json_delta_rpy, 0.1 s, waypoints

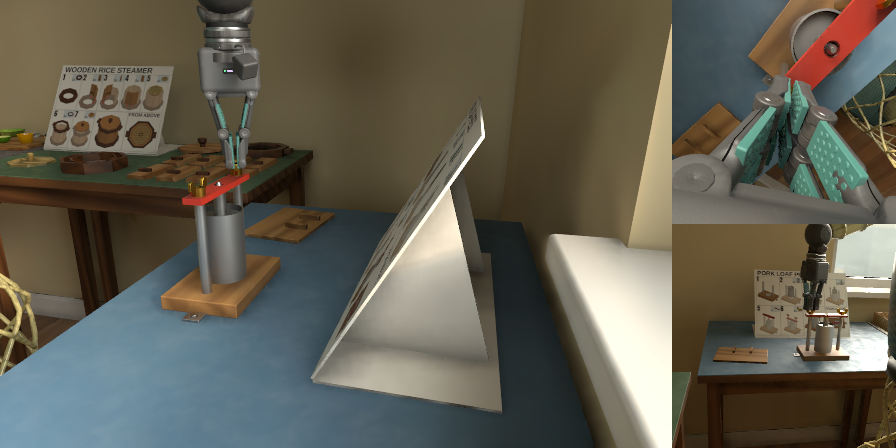R 555 86 188, 0 0 -100, -97 -24 0, 3. Base. Camera 739 -646 329, -5 95 -32, 100 5 0

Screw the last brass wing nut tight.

{"arm": {"position": {"x": -0.3, "y": 0.9, "z": 0.7}, "rotation": {"roll": 0.1, "pitch": 0.2, "yaw": -36.3}, "grip": 0.00}, "base": {"forward": -0.2, "left": 0.0, "turn_left": 0.0}}
